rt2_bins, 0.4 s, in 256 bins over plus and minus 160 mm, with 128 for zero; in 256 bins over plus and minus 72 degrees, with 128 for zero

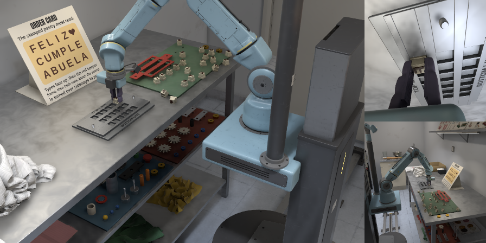R 540 197 885, -2 0 -100, -100 0 2, 17. Base. Camera -457 1304 1739, 46 -70 -55, -84 -54 -1

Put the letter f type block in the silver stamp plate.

0 128 128 125 128 128 128 218 128 128 128
